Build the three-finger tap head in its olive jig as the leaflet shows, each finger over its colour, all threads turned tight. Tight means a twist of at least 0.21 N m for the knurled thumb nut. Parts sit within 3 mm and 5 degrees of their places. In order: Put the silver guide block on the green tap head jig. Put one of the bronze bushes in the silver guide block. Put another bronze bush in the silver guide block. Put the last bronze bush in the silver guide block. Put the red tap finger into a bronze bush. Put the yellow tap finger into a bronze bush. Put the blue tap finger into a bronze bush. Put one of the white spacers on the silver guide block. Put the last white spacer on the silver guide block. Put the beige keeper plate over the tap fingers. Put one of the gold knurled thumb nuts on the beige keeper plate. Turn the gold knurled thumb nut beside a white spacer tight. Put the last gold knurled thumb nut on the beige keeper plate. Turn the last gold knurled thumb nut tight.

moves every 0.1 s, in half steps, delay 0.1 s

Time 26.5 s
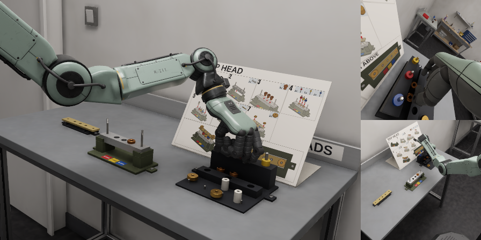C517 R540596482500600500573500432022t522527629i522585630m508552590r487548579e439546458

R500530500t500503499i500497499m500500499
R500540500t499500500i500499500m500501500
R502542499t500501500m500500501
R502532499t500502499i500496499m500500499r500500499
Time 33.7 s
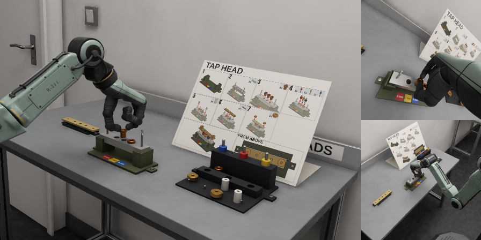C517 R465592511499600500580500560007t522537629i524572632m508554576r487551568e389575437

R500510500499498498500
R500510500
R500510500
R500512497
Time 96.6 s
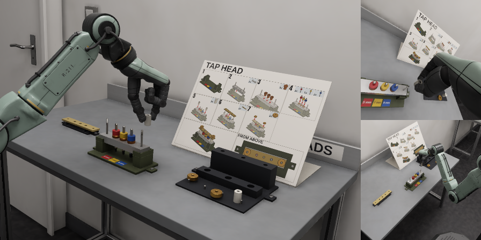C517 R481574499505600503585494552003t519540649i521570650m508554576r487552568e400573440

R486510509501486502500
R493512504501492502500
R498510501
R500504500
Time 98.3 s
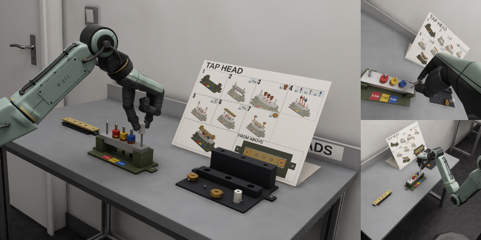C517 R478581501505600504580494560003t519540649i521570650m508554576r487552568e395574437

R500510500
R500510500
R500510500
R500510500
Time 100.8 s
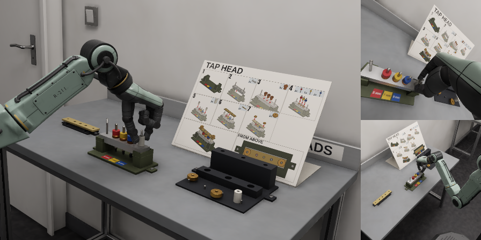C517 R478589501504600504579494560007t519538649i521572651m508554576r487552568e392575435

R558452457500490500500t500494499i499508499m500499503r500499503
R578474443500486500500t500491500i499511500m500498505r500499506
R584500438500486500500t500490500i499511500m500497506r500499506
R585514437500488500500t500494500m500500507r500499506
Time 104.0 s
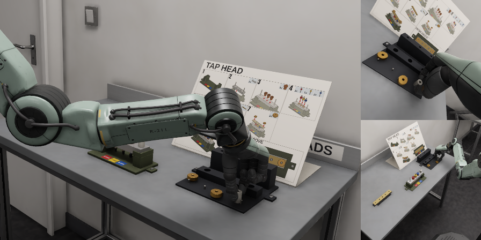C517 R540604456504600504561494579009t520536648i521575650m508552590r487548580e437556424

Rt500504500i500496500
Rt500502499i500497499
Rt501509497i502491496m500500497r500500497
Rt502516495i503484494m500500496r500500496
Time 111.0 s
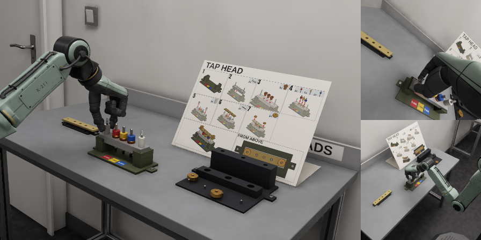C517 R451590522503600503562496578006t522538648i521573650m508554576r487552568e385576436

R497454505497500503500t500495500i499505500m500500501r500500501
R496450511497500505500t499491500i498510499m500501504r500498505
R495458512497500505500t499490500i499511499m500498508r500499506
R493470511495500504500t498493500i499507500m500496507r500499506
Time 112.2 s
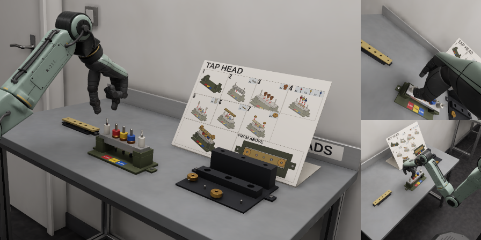C517 R449577525500600500562500578028t519524649i520590651m508552593r487548580e392573445

Rt500471499i508529499m497565552
Rt500477496m501560532
Ri505509498m503538508
Rm503519500
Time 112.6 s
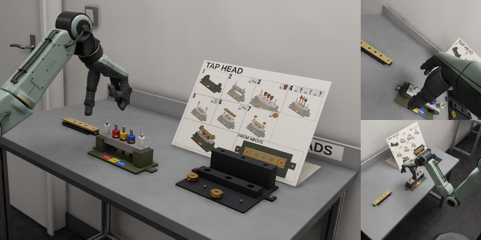C517 R449578525500600500562500578101t519494649i528621650m505607650r487548580e392573445

hold
Rt500499500
hold
hold
hold
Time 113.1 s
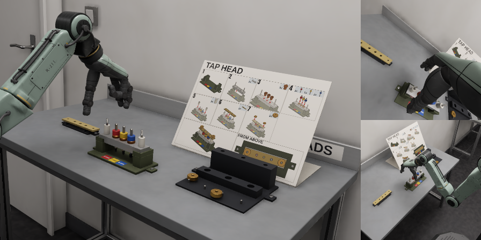C517 R449577525500600500562500578115t519487647i531625649m508626650r487548580e392573445

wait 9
R490506516t500507501i500495501m500498500
R477512535t500511501i500492501m500494500
R467520551t500512501i500490500m500491500
R460524562t500511500i500491500m500490500
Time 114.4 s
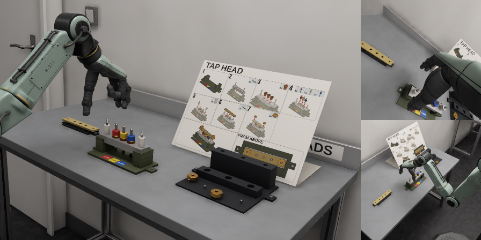C517 R447579528500600500562500578109t519494648i531620650m508623650r487548580e391573446

R455526568502498499500t500510500i500491500m500490500
R455526568t500511500i500490500m500490500
R457526567t500511500i500489500m500489500
R457524567503500500500t500511500i500489500m500489500
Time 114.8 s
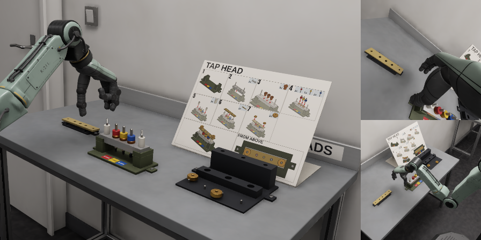C517 R438585543500600500562500579082t519508648i530607650m508610650r487548580e389572451

R455524568t500509500i500490500m500489500
R455526568t500503500i500495500m500489500
R457526567502500499500t500502500i500495500m500495500
R457524564503500497500t500498500i500499500m500501500
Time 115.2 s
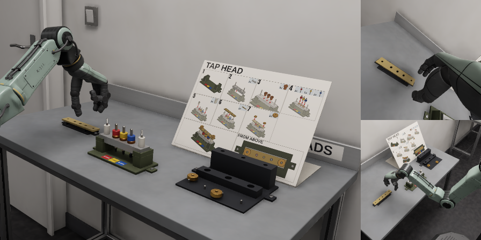C517 R428590558500600500562500579057t519519649i530595650m508596650r487548580e387570458

R462522555t500504500i500497500m500499500r500500499
R470516546t500500501i500499500r500501500
R480512532t500502500i500498500m500498500r500501500
R487508522t501509499i500495499m500495499r500500498
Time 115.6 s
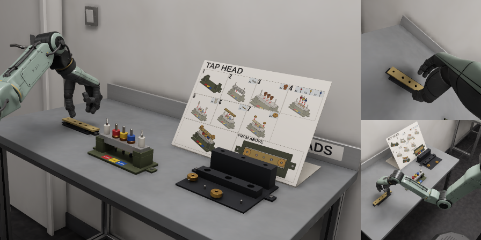C517 R420595570501600501562499579053t519520649i530592650m508593650r487548579e384568465

Rt500501500i501500500m500499500r500499500
R498500501i500502500
hold
Rt500498500i500501500
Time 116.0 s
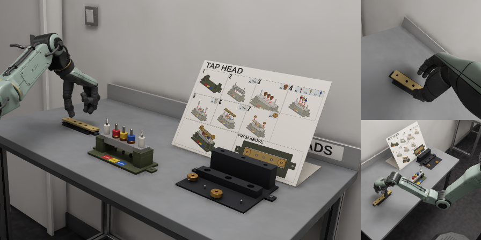C517 R418596573501600501562498579050t520522649i531591650m508591650r487548579e384567466

R500502500t500502500i500498500m500498500
R501514502t500506500i500495500m500495500
R500528503i500495500
R498540501t500505500i500495500m500495500
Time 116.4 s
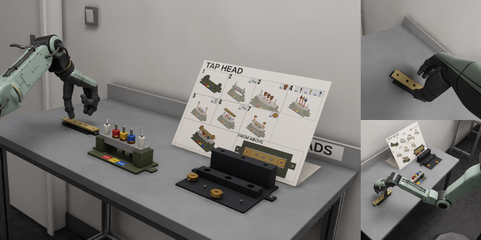C517 R418598573501600501562498579045t520525649i531588650m508588650r487548579e384567466

R500542500t500505500i500495500m500495500
R500532500t500505500i500495500m500495500
R500516500t500505500i500495500m500495500
R500506500t500505500i500495500m500495500
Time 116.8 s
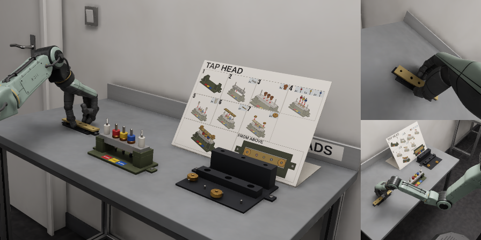C517 R418606574501600501562498579034t520530649i531583650m508583650r487548579e384568464

Rt500505500i500495500m500495500
Rt500501499i500498500m500498500
Rt501511497i499496499m500496498r500501499
Rt502521493i499491497m499492496r500500497
Rt502529490i498487496m499488495r500500496
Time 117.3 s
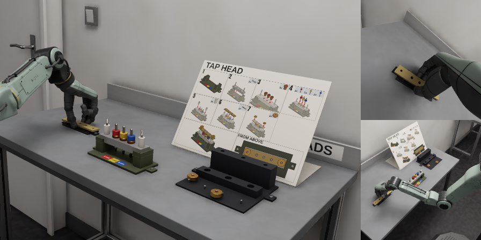C517 R418607574501600501562498579027t520533649i531579650m508579650r487548579e383568464

Rt502527491
Ri498486496m500487495r500500497
Rr500500497
Rr500500497
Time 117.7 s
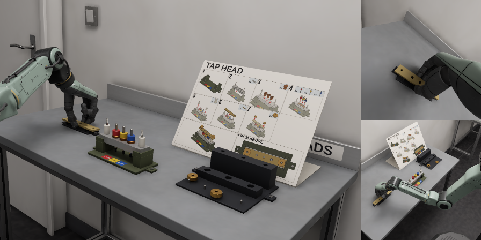C517 R418607574501600501562498579024t520535648i530578650m508578649r487548575e383568464

R500496500r500501497
R502482496r500501497
R507464489
R523446471r500501498
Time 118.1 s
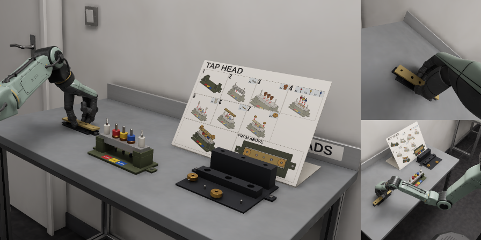C517 R418606574501600501562498579024t520535648i530578650m509578649r487549571e384568464

R537436454
R545434439
R549438431r500502499
R554444427
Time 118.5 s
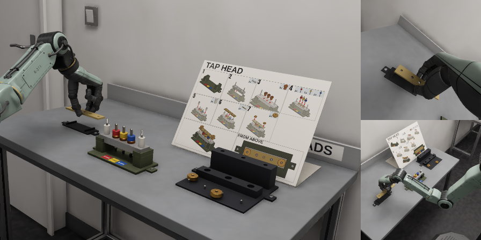C517 R425592564501600502562498579024t520535648i530578650m509578649r487550569e386569461

R556450427498500501500
R558454423
R558458420
R558462420
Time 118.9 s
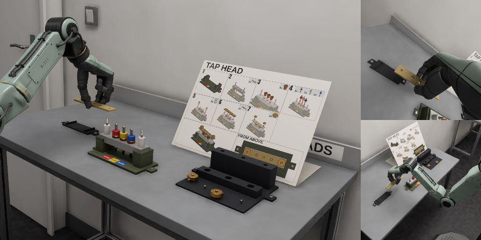C517 R437580548501600502562498579024t520535648i530578650m509578649r487552568e390571455

R560468419
R562476418
R563484416
R560496419
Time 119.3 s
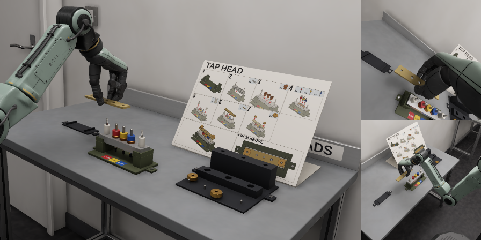C517 R450573530501600502561498579024t520535648i530578650m509578649r487552568e394572450

R555510426
R544524443497500500500
R529534460
R516534479
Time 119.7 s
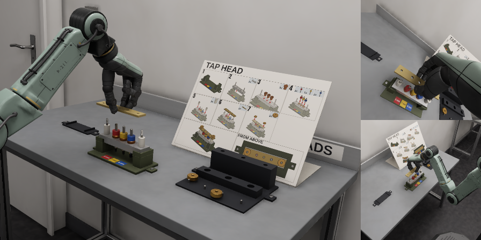C517 R462575514500600502561498579024t520535648i530578650m509578649r487552568e397573443

R507526489
R502514496
hold
R500500500
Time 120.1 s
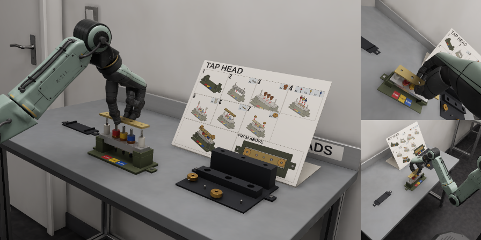C517 R464581511500600501561499579024t520535648i530578650m509578649r487552568e395574440

hold
R500500500
R500504500
R500508500503500500500
R500510500
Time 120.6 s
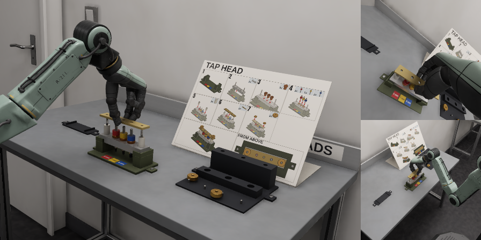C517 R464582511501600501562499579024t520535648i530578650m509578649r487552568e394574439

R500510500
R498510501
R498510501
R500508500
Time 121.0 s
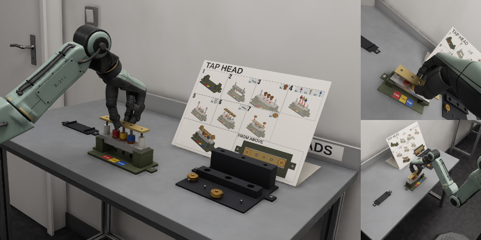C517 R464584511500600502562498579024t520535648i530578650m509578649r487552568e393574438

R500508500
R500510500
R500510500
R500510500
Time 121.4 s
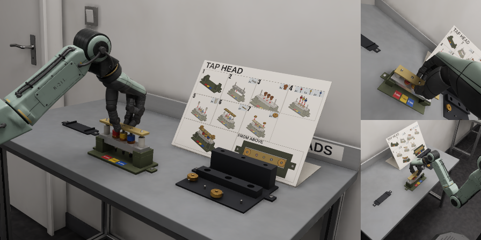C517 R464586511500600502562498579024t520535648i530578650m509578649r487552568e392575438

R500510500
hold
hold
hold
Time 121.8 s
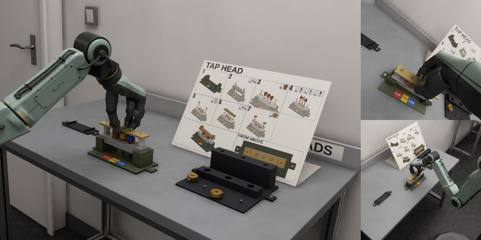C517 R464588512501600502562498579024t520535648i530578650m509578649r487552568e391575437

R500500500t502520494i499490497m499490496
R500502500t501507498i500497499m500497499
Rt500499500i500501500m500501500
R499498498
R499486498i500501500m500501500
R502474499t500500499
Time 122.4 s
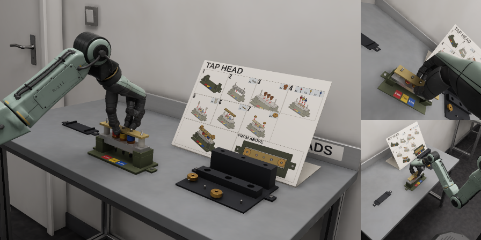C517 R464588511501600502562498579028t520533648i530580650m508580650r487552568e391575437

R506462498t500497500i500503500m500503500
R509460495497500500500t500493500i500506500m500506500r500498504
R511466494496500501500t500490501i500509500m500509500r500499506
R511476494t500491500i500508500m500509500r500499506
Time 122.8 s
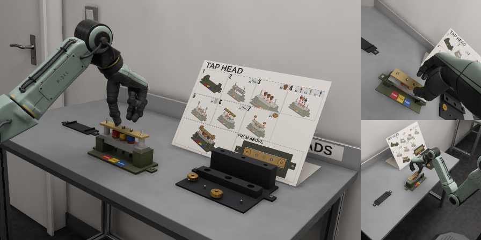C517 R465580511501600501562499579037t519529648i530584650m508585650r487550570e395574440

R507488496498500501500t500494500r500499506
Rr500498505
Ri500501500r500499504
R500498500
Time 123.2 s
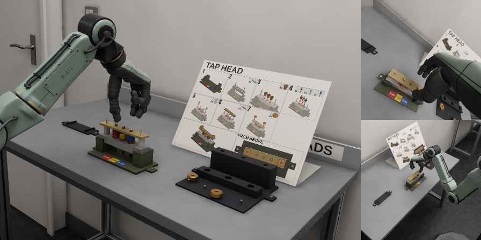C517 R466578510500600500562500579051t519521648i530591650m509592650r487549578e398573441

Ri500501500r500500501
Rt500496501i499505501m499495498
Rt500486502i496515502m498476485
Rt500475501i495526500m498467466
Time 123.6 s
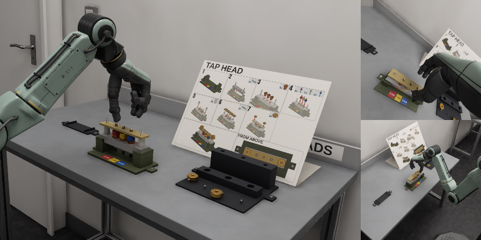C517 R467577510500600500562500579054t519518649i530595651m508588648r487549579e398573441

Rt500474499i493525498m500470451
Rt500481497i493515497m501486460
Ri495507498m501496482
Rm501499493
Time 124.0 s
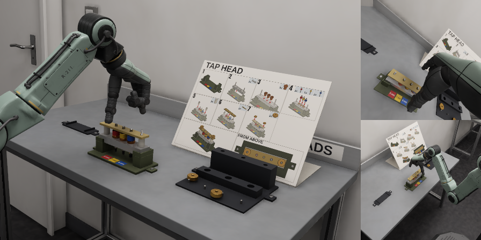C517 R467577510500600500562500579078t519490649i522622650m507553598r487549579e398573441

Rm500499496
R500500500500502500500t500502500i499499500
R507498496500508500500t500505501i499496501m500500498
R516496492500516500500t500508501i499493501
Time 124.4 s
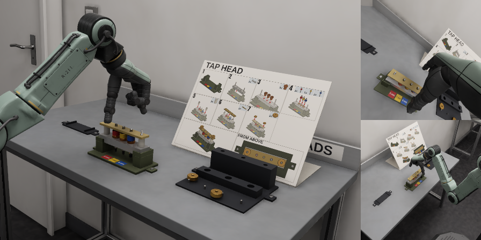C517 R467577510500600500563500578079t519489648i520622650m508552590r487549579e398573441

R527498483500524500500t500509501i500493500
R538502476500530500500t500510500i500493499
R545508473500534500500t500510500
R548510470499534498500t500511500i500495499
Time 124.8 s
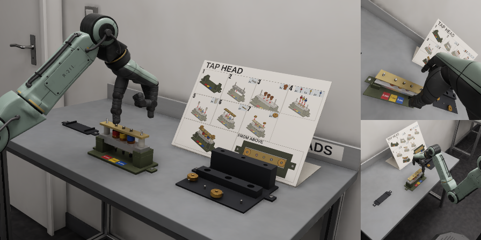C517 R474577506500600500577500564061t519501649i519610650m508552590r487549579e399572442

R548514470499534498500t500511500i500493500
R548516470500534500500t500511500i500491500
R550516469499534498500t500510500i500490500
R551516468499534498500t500509500i500489500
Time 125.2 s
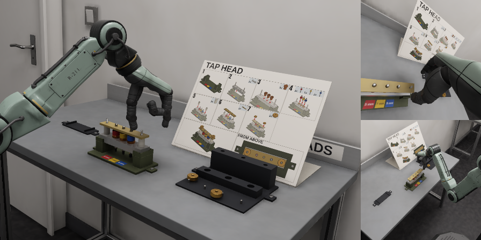C517 R485581499499600500591500542043t519514649i519601650m508552590r487549579e401572442

R550518469499534498500t500501500i500497500
R551520468499534498500t500510499i501489499m500500497r500500498
R550522469499534498500t500499500i500498500m501500500r500500501
R550522469499534498500t500501500i500497500m500500501r500500501
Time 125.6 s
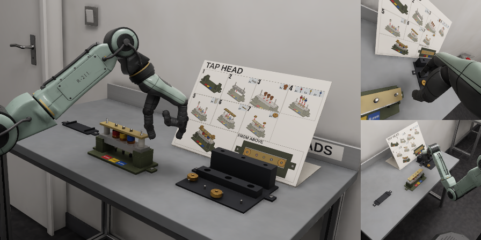C517 R494584493499600500598501520033t520521649i520592650m508552589r487549579e404571442

R550522469499534498500i499502500
R548524470500534500500
R545526473500532500500
R539524475499530498500
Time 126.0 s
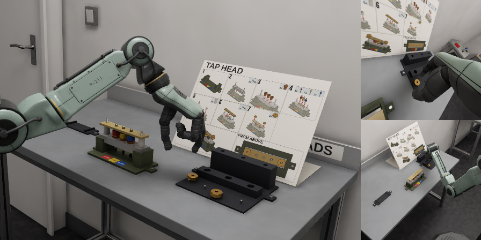C517 R507590485499600500600501491031t519522649i519591650m508552590r487549580e409569444

R532522479499526498500
R524518485500522497500
R515516490500516497500
R509510495499510498500
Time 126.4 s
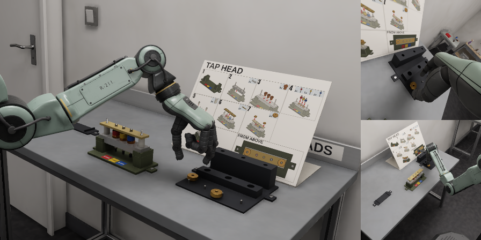C517 R513595481500600500596500472031t519522649i519591650m508552590r487549580e413567445

hold
R500500500
R500502500500500500500
R500500500
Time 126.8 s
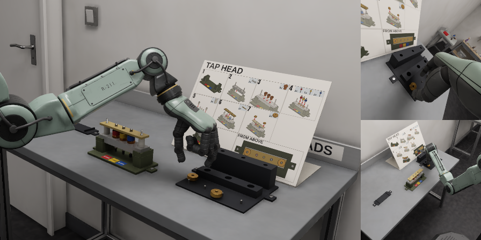C517 R514596480500600500595500469031t519522649i519591650m508552590r487549580e413567445

R500502500t500502500i500499500
R498514501t500505500i500496500
R496530501t500505500
R497540500t500505500i500496500
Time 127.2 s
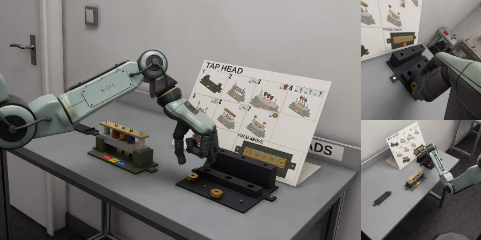C517 R514598480500600500595500469027t520525649i519589650m508552590r487549580e413567445

R497542500t500504500i500496500
R499532498t500504500i500496500
R500518500t500504500i500496500
R500508500t500504500i501496500
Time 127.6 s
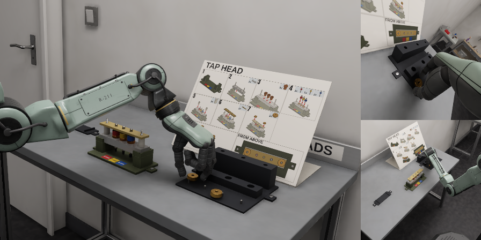C517 R514606480500600500595500469020t520530649i520585650m508552590r487549580e411568444

Rt500504500i501496500
Rt499504500i500496500
Rt500504500i500496500
Rt500504500i500496500
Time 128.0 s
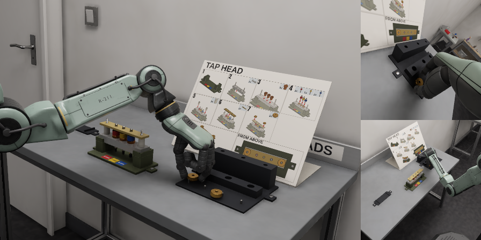C517 R514607480500600500595500469013t519534649i520580650m508552590r487549580e411568444

Rt500499500i500498500
Rt501507498i501494498m500500499r500500499
Rt501514496i502487497m500500496r500500496
Rt502520494i503483495
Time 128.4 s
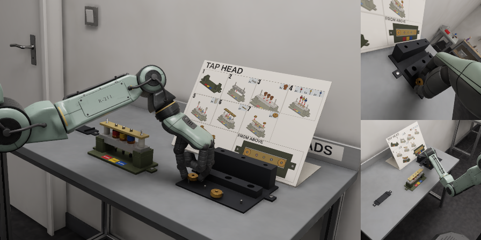C517 R514607480500600500595500469010t520536649i521578650m508552589r487549579e411568444

Ri502483495m500500496r500500496
R500496500i502482495m500500496r500500497
R498486501500498500500m500500496r500500497
R495474504502492499500m500500496r500500497
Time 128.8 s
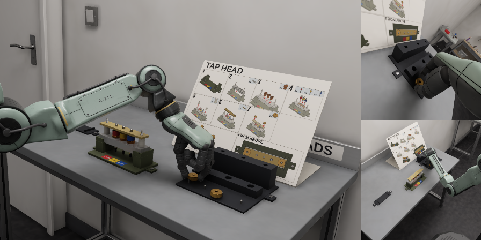C517 R514606480500600500595500469009t519537648i521578650m508553583r487549574e411568444

R484466508500480500500m500500496r500501497
R473462512500472500500
R467460517501466502500m500500497r500501497
R464460519501464502500
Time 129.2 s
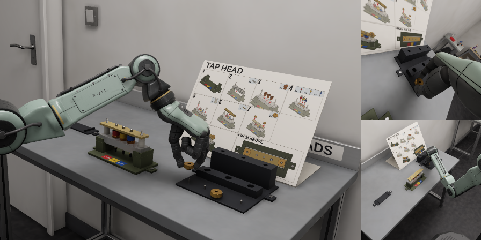C517 R510600482500600500598500482009t519537648i521577650m508553579r487550571e408569443

R463462521500464500500m500501498r500501498
R461464522500464500500
R461464522501464502500m500501499r499501499
R461466522500464503500
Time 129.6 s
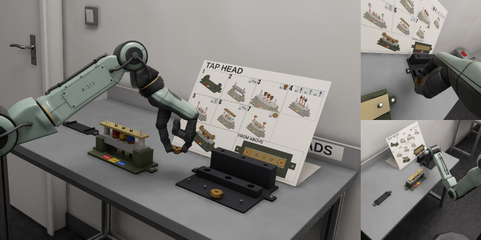C517 R501590487501600500599499513009t519537648i521577650m508554576r487551568e405571441

R460468523501464502500
R460468523501464502500
R461470522501464502500
R461472522501464502500
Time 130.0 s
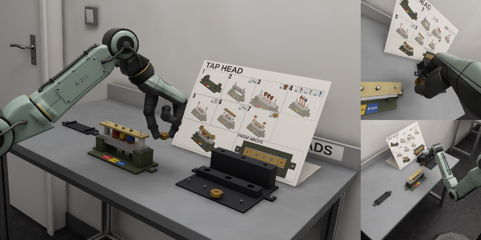C517 R492583492500600500592500540010t519537648i521577650m508554576r486551568e403572440

R461476522500464503500
R463480521500466503500
R464484519501466502500
R468490518501468502500
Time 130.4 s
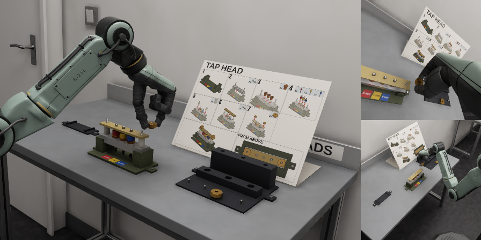C517 R483578497500600500578500563010t519537648i521577650m508554576r486551568e403572440

R475498513501472502500
R482504510501478502500
R489510506500486500500
R495512504500492500500
